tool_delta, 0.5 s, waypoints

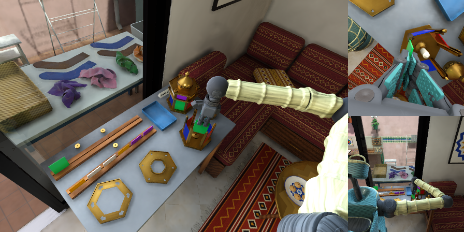R 238 715 561, 0 100 0, 23 0 97, 2. Base. Camera 948, 10 77 63, 99 -13 0

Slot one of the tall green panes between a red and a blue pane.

R500501581500500500498 B500500500
